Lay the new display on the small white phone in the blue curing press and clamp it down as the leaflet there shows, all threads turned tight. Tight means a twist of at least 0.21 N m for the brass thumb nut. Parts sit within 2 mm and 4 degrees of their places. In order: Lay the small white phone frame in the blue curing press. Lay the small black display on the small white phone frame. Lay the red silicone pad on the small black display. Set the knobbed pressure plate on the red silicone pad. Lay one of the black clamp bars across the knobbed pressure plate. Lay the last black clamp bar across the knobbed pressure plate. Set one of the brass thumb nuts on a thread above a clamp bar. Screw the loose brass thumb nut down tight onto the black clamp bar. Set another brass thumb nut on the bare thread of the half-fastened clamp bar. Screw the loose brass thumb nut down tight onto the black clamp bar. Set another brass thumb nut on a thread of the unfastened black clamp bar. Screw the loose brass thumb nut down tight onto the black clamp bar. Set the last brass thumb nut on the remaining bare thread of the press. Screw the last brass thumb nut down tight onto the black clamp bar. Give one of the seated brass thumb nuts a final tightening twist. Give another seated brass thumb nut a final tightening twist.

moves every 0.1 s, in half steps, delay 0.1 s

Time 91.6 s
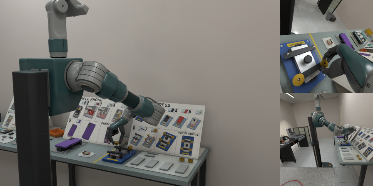C508 R468621630500600500401500483019t515530624i524565625m507563625r490543556l478542551e512565561

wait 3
Rt501509498i499495499m500496499
Rt500501500i500500501m500499500
Rt500499500i500501500m500501500
Rt500499500i500502500m500502500
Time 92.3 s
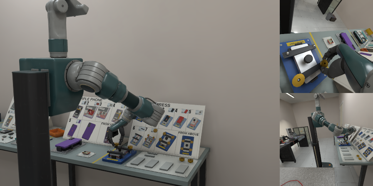C508 R468622630500600500401500483022t515528625i524565626m507564625r490543556l478542551e512565561

Rt500499499i500502499m500503499
Rt500498500i500503500m500503500
Rt500497500i500503500m500503500
Rm500503500r500500501l500500501
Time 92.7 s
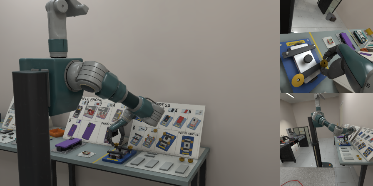C508 R468622630500600500401500483027t515526624i524568626m507567625r490543556l478542551e512565561

Rm500502500r500498504l500499503
Rr500497505l501497504
R505500485m500501501r500498506l500499504
R518498464l500499502
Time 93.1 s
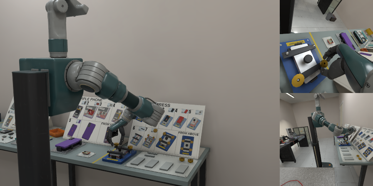C508 R468622630500600500401500483030t515524624i524569626m507569625r490540561l478539555e512566560

R524496464l500500502
R521498488r500500502
R508500526m499497499r500500502l501500502
R496500559r500500502
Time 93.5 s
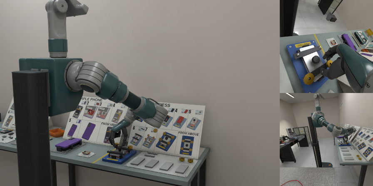C508 R472621626500600500401500483033t515524624i524569626m508576627r490540564l478539557e515565557

R488500570m498492498r500500502l500500502
R487502555m498488497l500500502
R479500527i497492499m500496499
R461498502i498492498m500501500
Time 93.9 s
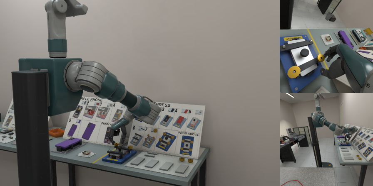C508 R469622637500600499401500483030t515524624i524571626m506567624r490540566l478539559e508564566

R452498487i499498500
R464498480i500501500e504502493
R486498466
R502500442
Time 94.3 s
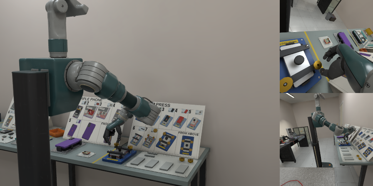C508 R463621633501600500401501483031t514524624i523569625m506569625r490540566l479539559e510565564

R508500435
R511502445t510503500
R519500468t514510500
R533500494t506507499
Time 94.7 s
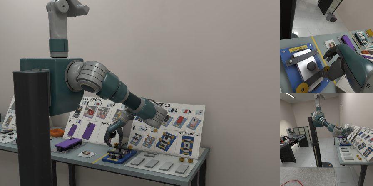C508 R466622623500600500401500483032t516523624i523570625m506569625r490540566l479539559e515566555

R540500513t500502500
R529502520t498500500
R510500535t498499500
R496500559
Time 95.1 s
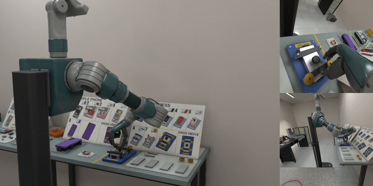C508 R472622626500600499401499483033t516525624i523570625m507575626r490540566l479539559e515565557

R488500570
R487500555m499490498
R479500525i498492499m500497500
R460498500i499494499
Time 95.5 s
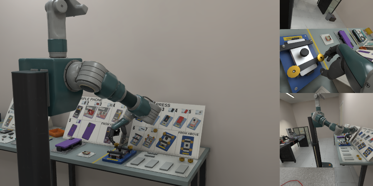C508 R469622637500600499401500483031t516524624i524570625m506569625r490540566l479539559e508564566

R452498485i500499500m500501500
R464498480m500501500
R486500466e518502476
R502500442
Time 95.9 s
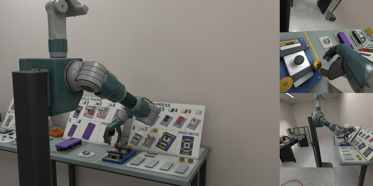C508 R463622633500600500401500483031t514524624i524569625m506570625r490540566l479539559e509566564

R510500436
R511500445t509503501
R517500468t513510501
R533500494t506507500
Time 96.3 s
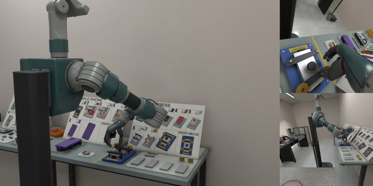C508 R466621623500600500401500483032t515523625i524569625m506570625r490540566l479539559e515566555

R540502513t500502500
R529500520t498499500
R510500535
R498498558
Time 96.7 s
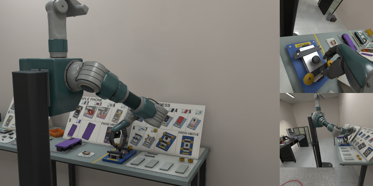C508 R472622626500600499401500483033t516524625i524569625m507576626r490540566l479539559e515565557

R488500570m499493499
R487500555m499489498
R479500527i498491499m500496499
R460498500i499494499m500501500
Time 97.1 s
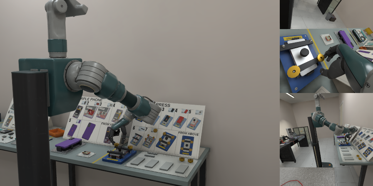C508 R469622637500600499401500483031t515524625i524570625m506568625r490540566l479539559e509564566

R452498485i500499500m500502500
R464498480i500501500
R486498466
R502500442e534502452
